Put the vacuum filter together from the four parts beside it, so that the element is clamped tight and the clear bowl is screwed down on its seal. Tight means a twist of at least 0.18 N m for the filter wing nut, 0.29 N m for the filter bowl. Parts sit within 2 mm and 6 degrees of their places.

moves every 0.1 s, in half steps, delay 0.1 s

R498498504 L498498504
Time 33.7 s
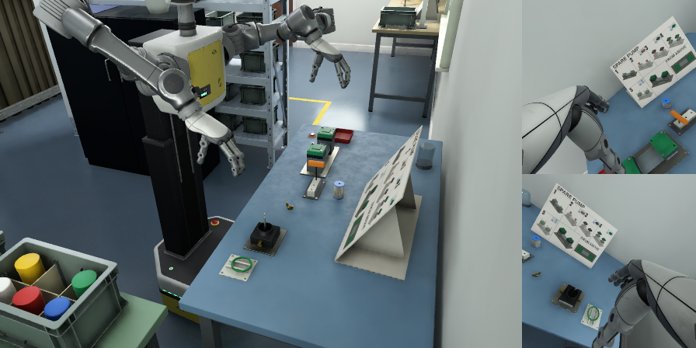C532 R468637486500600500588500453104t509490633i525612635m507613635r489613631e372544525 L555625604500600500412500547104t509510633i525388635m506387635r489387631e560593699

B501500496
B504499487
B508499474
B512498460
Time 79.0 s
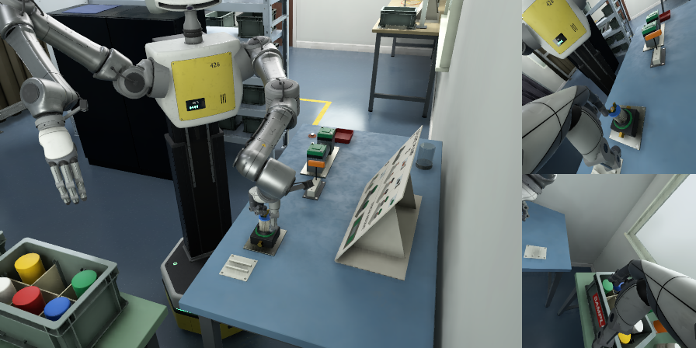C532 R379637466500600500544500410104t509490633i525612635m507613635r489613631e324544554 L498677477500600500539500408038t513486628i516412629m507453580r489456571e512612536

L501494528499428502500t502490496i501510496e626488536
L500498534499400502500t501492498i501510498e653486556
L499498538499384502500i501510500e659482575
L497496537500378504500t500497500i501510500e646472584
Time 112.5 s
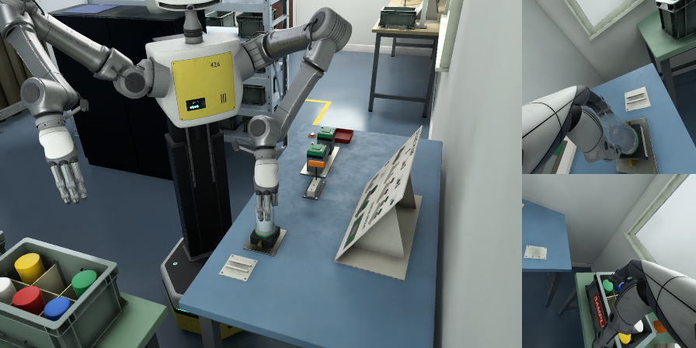C532 R379637466500600500544500410104t509490633i525612635m507613635r489613631e325544554 L495679490501600500506500600052t513485634i525418636m507417635r489456565e548569558

L504500502501618503500t502476495i499510498r500499497
L504500500501618503500t502476495r500499498
L503500499502620501500t502476496
L503498499502620501500t502476496r499498499e461548453
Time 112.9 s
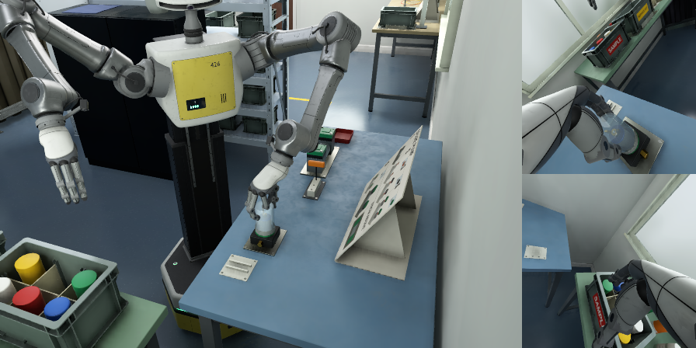C532 R379637466500600500544500410104t509490633i525612635m507613635r489613631e325544554 L495679491501600499580500560052t513485634i526417635m507417635r489455561e554574560

L501498498502618501500t502476496e457566448
L501498498503618499500t502476496e450582445
L503500499503618499500t502476496
L500500500503620499500t502476496e411572441
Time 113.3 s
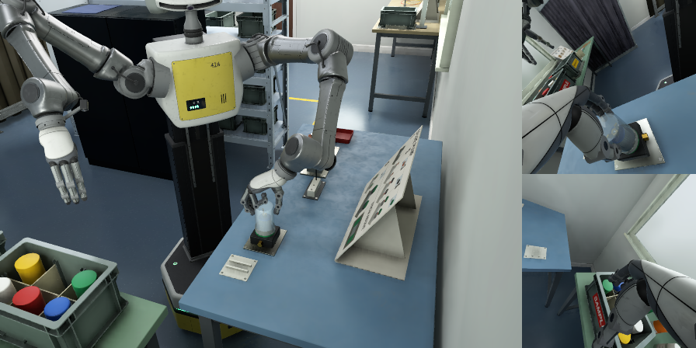C532 R379637466500600500544500410104t509490633i525612635m507613635r489613631e325544554 L496679491500600499598500478052t513485634i526417635m507416635r488453560e546585551

L498500499501620498500t501477496m499511497
L497500501502618496500t501477496
L497498501502618496500t501478496e401532465
L497498501501620498500t501478496
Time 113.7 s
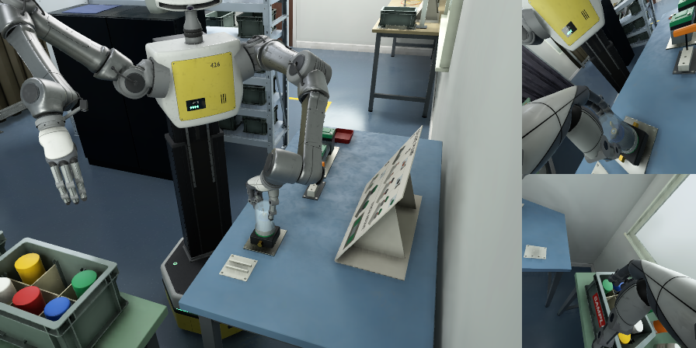C532 R379637466500600500544500410104t509490633i525612635m507613635r489613631e325543554 L496680491499600499547500412052t513484634i526416635m507415635r488453560e529595541

L496498503501616498500t501477496
L496498503499600497500t501478496
L498498504499578497500t501477496
L498498504501546498500t501477496
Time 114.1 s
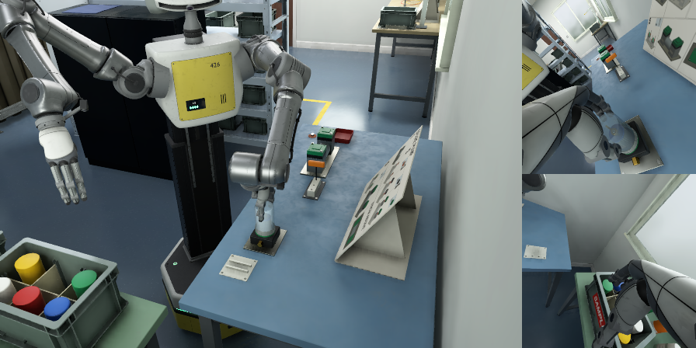C532 R379637466500600500544500410104t509490633i525612635m507613635r489613631e325543554 L496680491500600500469500405052t513484634i526416635m506416635r488453560e515593537

Lt501477496
Lt501477496
Lt501477496
Lt501477496
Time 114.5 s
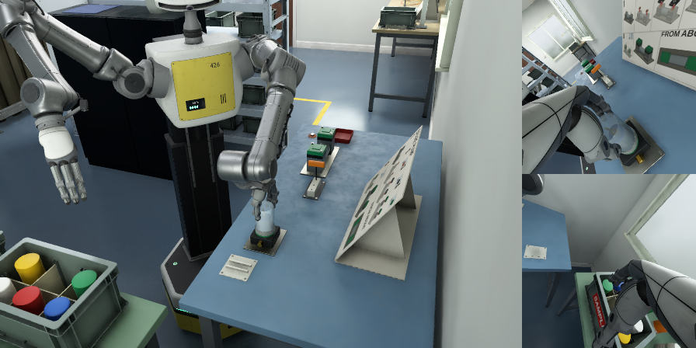C532 R379637466500600500544500410104t509490633i525612635m507613635r489613631e325543554 L496680490500600500451501413052t513484634i526416635m506416635r488453560e512591537

Lt501477496
Lt500488499i499506500m500506499
L498498504500494500500t500501500i500501500m500501500
L498498504500484500500i500499500m500499500
L498498504499472502500
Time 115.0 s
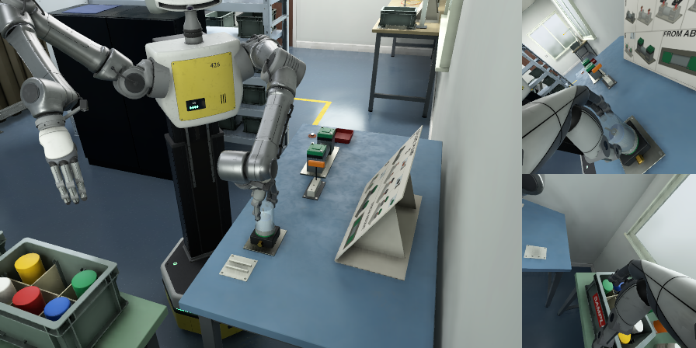C532 R379637466500600500544500410104t509490633i525612635m507613635r489613631e325543554 L496679491501600501453501411054t513485634i526415636m507415635r488453560e512591537

L500500504497456501500t500500499i500499500m500499500
L500500504498436499500t500501500i500499500m500499500
L501500503500414500500t499503500i500497500m500497500
L503498504499394502500i499497500
